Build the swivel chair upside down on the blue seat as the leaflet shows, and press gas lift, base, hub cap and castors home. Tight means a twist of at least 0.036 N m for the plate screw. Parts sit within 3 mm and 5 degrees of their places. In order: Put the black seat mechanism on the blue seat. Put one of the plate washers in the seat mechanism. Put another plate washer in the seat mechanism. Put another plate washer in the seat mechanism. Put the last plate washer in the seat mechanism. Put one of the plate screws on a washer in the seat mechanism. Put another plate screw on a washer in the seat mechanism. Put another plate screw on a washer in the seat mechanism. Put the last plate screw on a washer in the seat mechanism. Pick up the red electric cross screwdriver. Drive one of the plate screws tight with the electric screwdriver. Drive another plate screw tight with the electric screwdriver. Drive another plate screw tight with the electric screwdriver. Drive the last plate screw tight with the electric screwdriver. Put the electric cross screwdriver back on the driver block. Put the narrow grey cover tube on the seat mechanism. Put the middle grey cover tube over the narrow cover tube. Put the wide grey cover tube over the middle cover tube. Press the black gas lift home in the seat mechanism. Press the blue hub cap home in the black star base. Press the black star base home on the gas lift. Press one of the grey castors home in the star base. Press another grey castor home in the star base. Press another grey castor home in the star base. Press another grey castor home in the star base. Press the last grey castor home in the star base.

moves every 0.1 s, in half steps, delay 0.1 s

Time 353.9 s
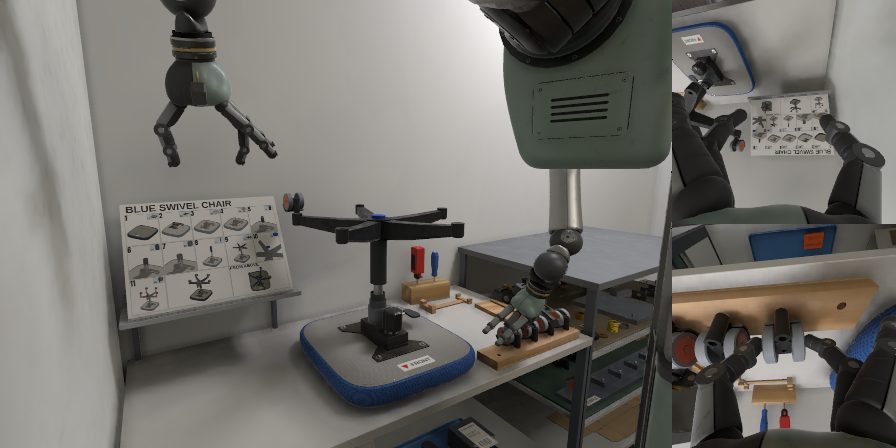C509 R627621496483593534411500455044t500468645i523600631m500529646r477601631e661489510 L446494401492593536403502475086t500552645i523397629m500449647r477397629e479428306

Rt500532488i500494505m500457479r500494505
Rt500531489i500494505m500457480r500493505
Rt500530489i500493505m500458480r500493505
Ri500493504m500458481
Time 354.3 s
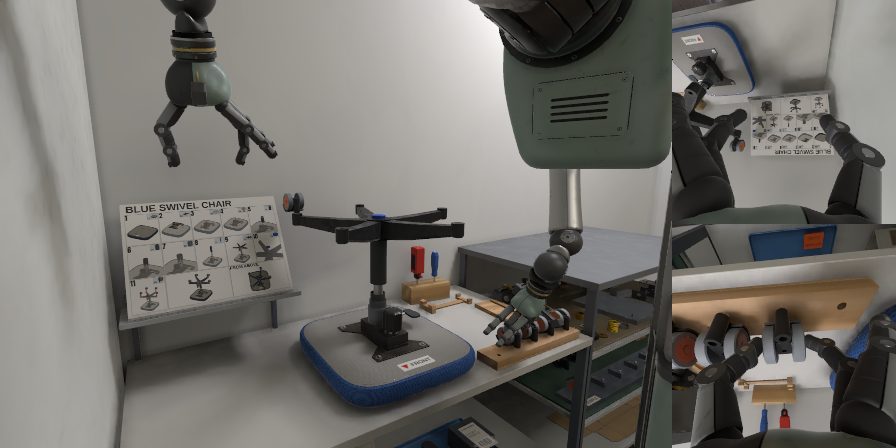C509 R627621496483593534411500455042t500469644i523594636m500529646r477593637e660489510 L446494401492593536403502475086t500552645i523397629m500449647r477397629e479428306

Rt500529490i500496503m500459481r500494503
R501496498i500496503
R501492498t500528490i500495503m500459482r500496502
R500486500i500500499r500494503e517488495
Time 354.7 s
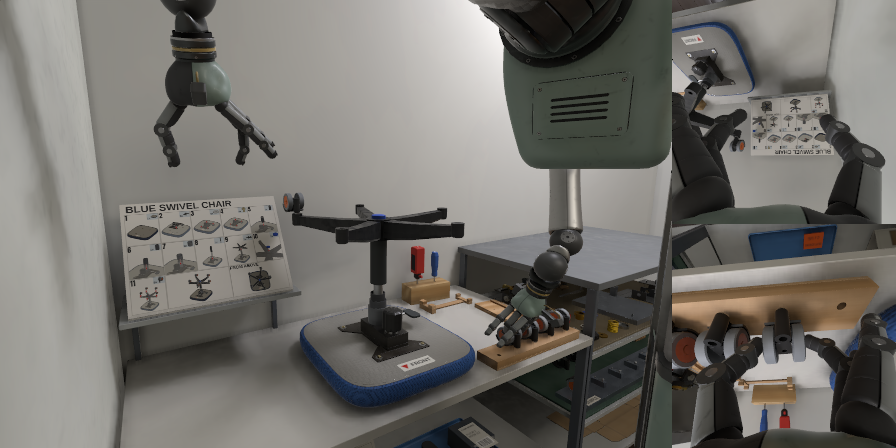C509 R627621496483593534411500455042t500469644i523588641m500529646r477585642e661489510 L446494401492593536403502475086t500552645i523397629m500449647r477397629e479428306

R499476502e526480495
R493466512496500501500i500499500r500495502e521466503
R481460530495498503500i500494503r500496501
R467454554491498506500
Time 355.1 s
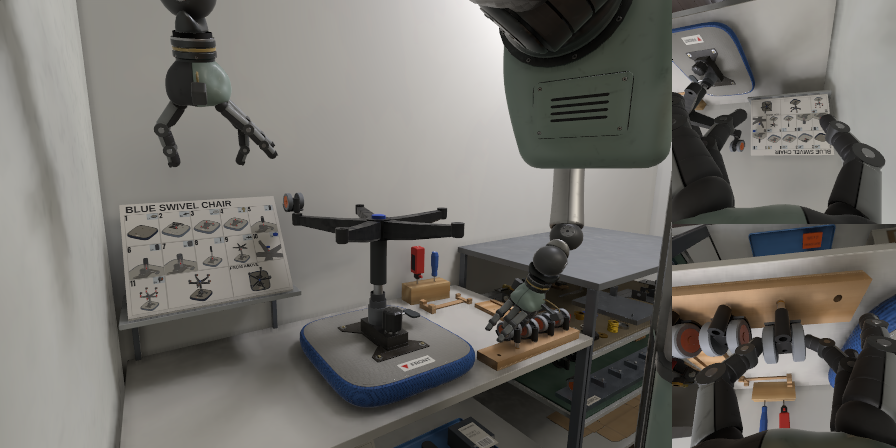C509 R626616497483593533411500454042t500469644i523586641m500529646r477580644e665484510 L446494401492593536403502475086t500552645i523397629m500449647r477397629e479428306

R455452572488498509500i500494503m500460482
R444448587486496510500i500496502
R439444592486496510500
R439440592488498509500
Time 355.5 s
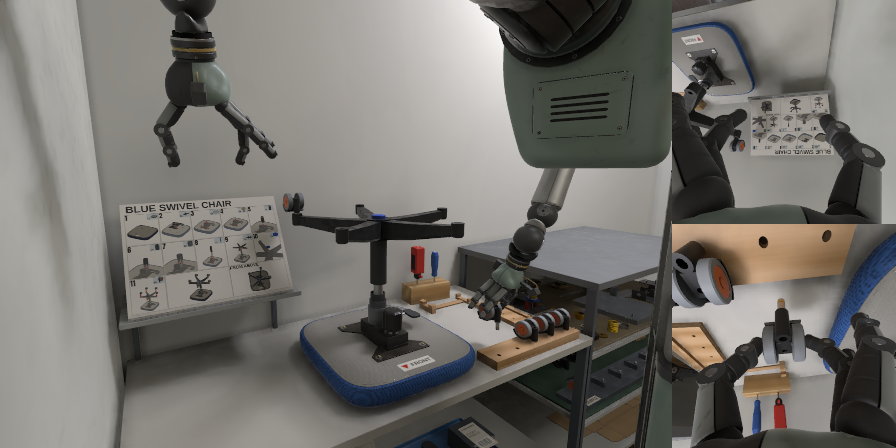C509 R616606512476594525412490453042t500469644i523579645m500529646r477577645e670471511 L446494401492593536403502475086t500552645i523397629m500449647r477397629e479427306

R441440590490498509500
R440436588489498507500
R439432584491498506500
R439428582493498506500
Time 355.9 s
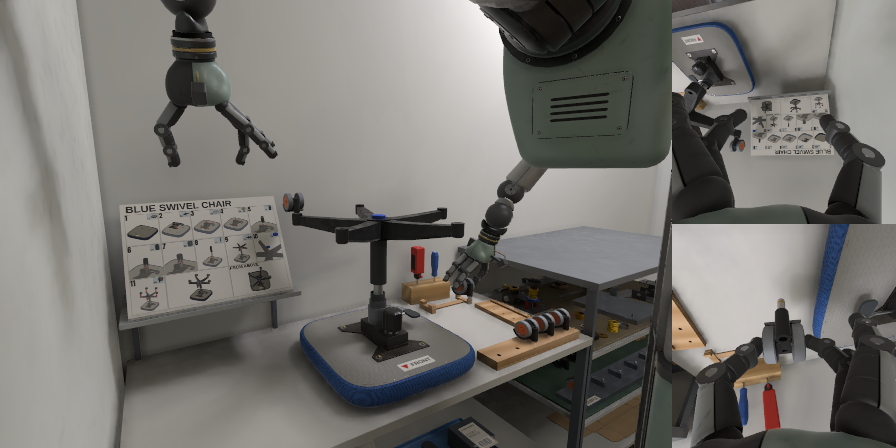C509 R602593532470594516414481452042t500469644i523578645m500529646r477577645e671465512 L446494401492593536403502475086t500552645i523397629m500449647r477397629e479427306

R440426578495500505500
R439420576497500503500
R440416570499500502500
R438412564
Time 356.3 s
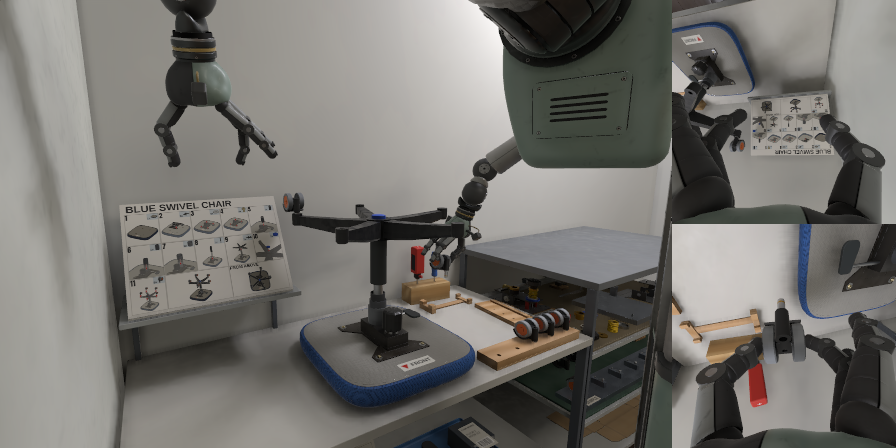C509 R589576550466593512415475453042t500469644i523578645m500529646r477577645e667463514 L446494401492593536403502475086t500552645i523397629m500449647r477397629e479427306

R439406559e457490524
R441404551
R439398545504500499500
R440398532505500497500
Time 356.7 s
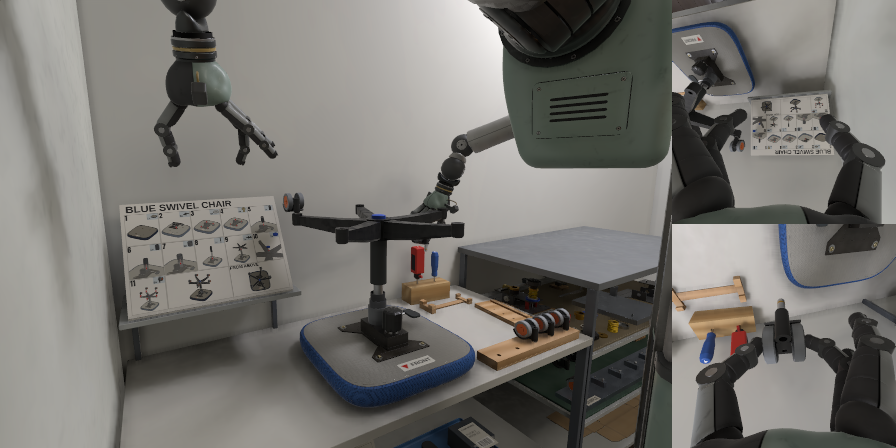C509 R575556563465593512416474453042t500469644i523578645m500529646r477577645e659461518 L446494401492593536403502475086t500552645i523397629m500449647r477397629e479427306

R438396523505502497500
R433396513507502496500
R428398502509502496500e435468519
R419402492511502495500e424462518 Le499496504
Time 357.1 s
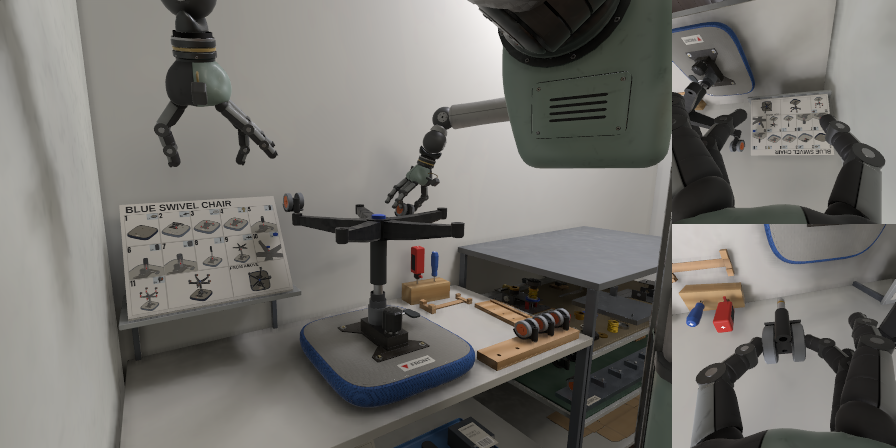C509 R561534569468593515415478453042t500469644i523578645m500529646r477577645e648458522 L446494401492593536403502475086t500552645i523397629m500449647r477397629e479428306

R415414483513502493500
R403430476514502492500e395460511
R393448470514504492500e385446503
R395468472514504490500e384448493
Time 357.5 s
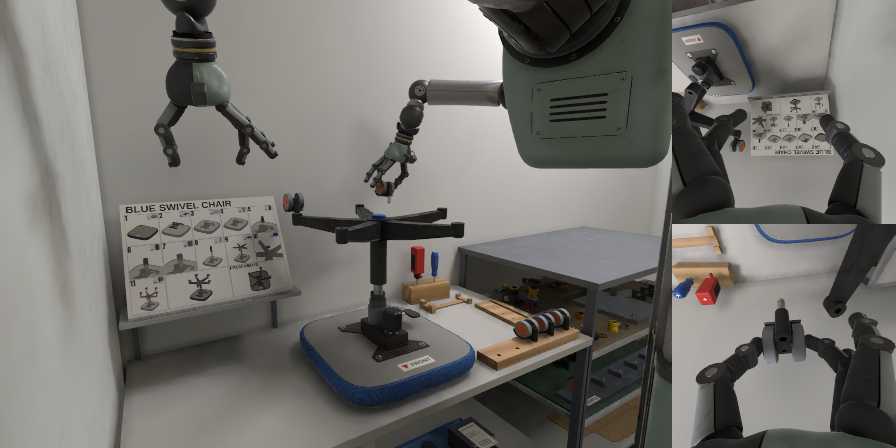C509 R542515566472593524413487452042t500469644i523578645m500529646r477577645e630449525 L446494401492593536403502474086t500552645i523397629m500449647r477397629e479427306

R403486476514502492500e384454485
R423498483513502493500e404468480
R450498490509502496500e431484483
R478500495
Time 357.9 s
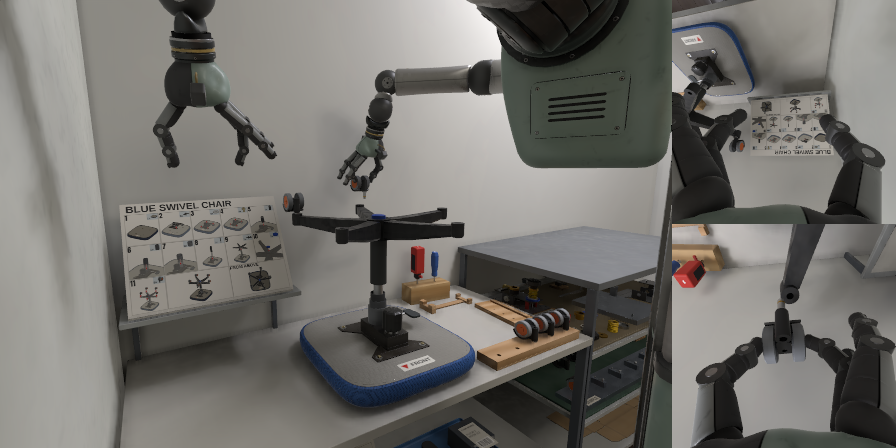C509 R520512561479592534411497454042t500469644i523578645m500529646r477577645e607439522 L445495401493593536403502475086t500552645i523397629m500449647r477397629e479427306

hold
R504500499
hold
hold
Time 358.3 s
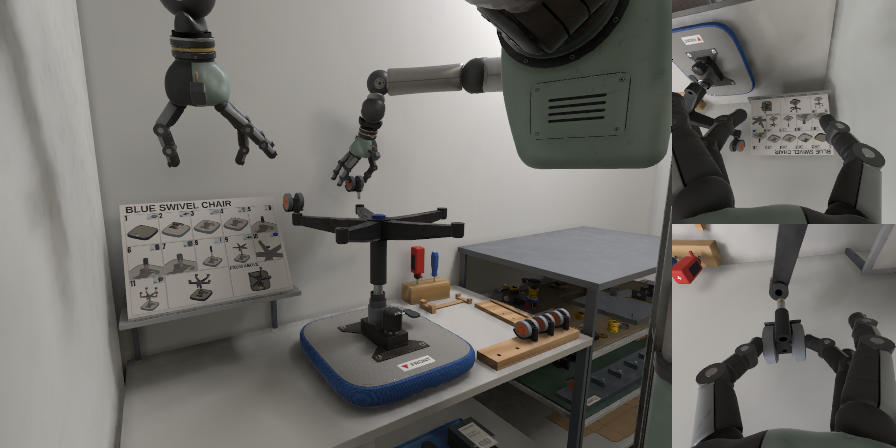C509 R517512561480591536411499454042t500469644i523578645m500529646r477577645e603439521 L446494401492593536403502475086t500552645i523397629m500449647r477397629e479427306

R502502499502500499500
R504508499502500501500
R506512498
R508514500503500503500
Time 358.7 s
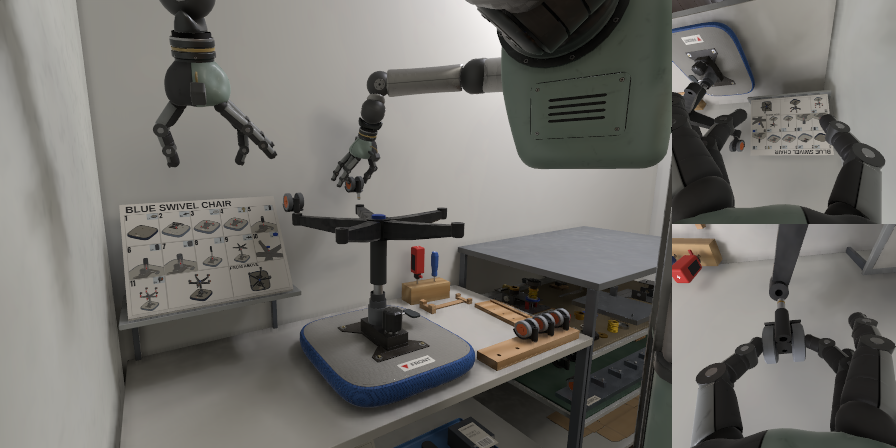C509 R517513561480591537411499454042t500469644i523578645m500529646r477577645e603439521 L446495401493593536403502475086t500552645i523397629m500449647r477397629e479427306

R508512500
R506510498
R503506497
R501506498
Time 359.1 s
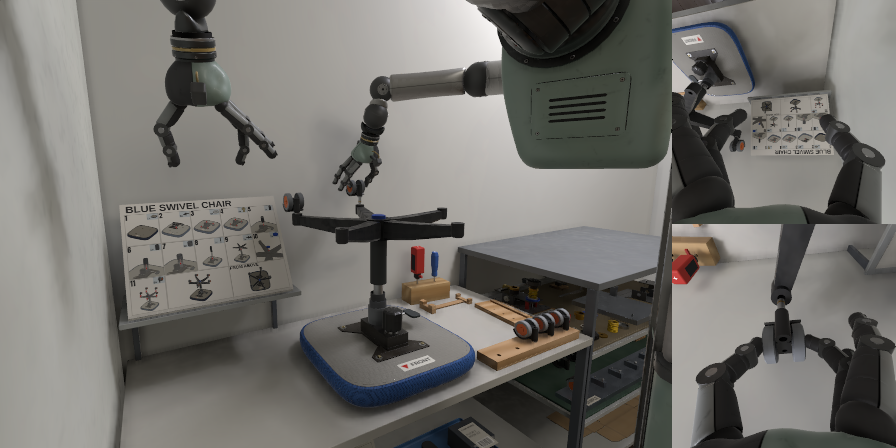C509 R518516561479590538411498454042t500469644i523578645m500529646r477577645e605441522 L446494401492593536403502475086t500552645i523397629m500449647r477397629e479427306

R502508499
R502508499
R504506499
R504504499
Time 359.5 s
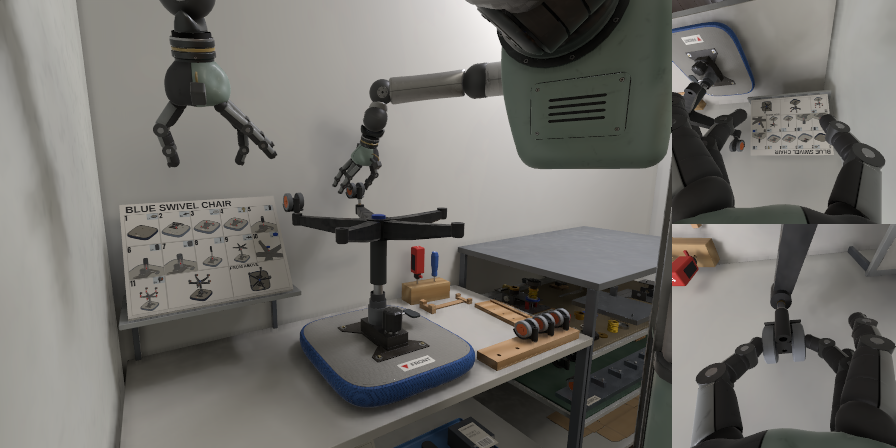C509 R518518561479590538411498454042t500469644i523578645m500529646r477577645e605442522 L446495401493593536403502475086t500552645i523397629m500449647r477397629e479427306

hold
hold
hold
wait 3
R503498497
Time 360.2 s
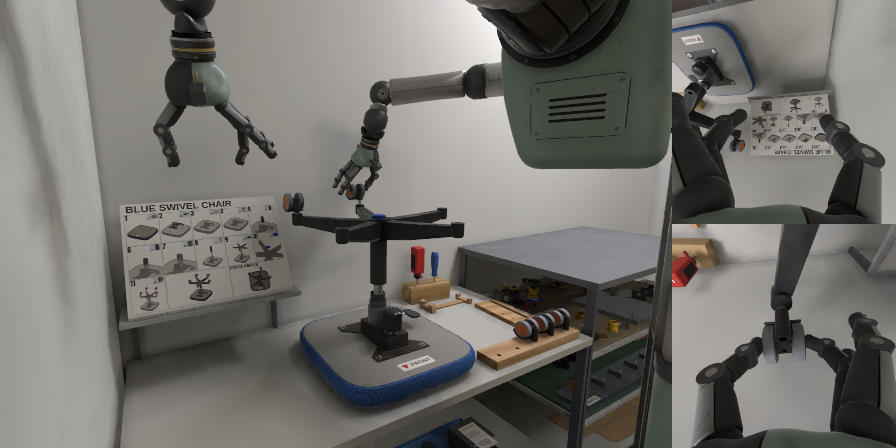C509 R518519561479590538411498454042t500469644i523578645m500529646r477577645e605443522 L446495401493593536403502475086t500552645i523397629m500449647r477397629e479427306

hold
hold
hold
R504504499
R504512499
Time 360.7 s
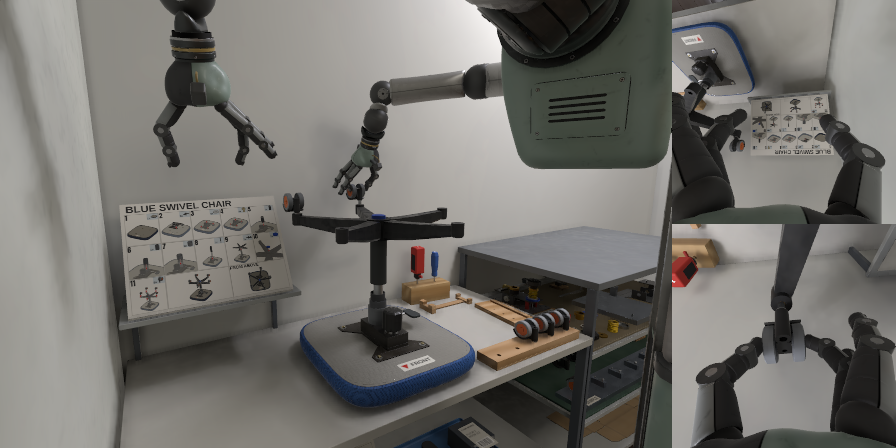C509 R518519561479590538411498454042t500469644i523578645m500529646r477577645e605443522 L446495401493593536403502475086t500552645i523397629m500449647r477397629e479427306

R501518498
R501522498
R502522499
R503526497
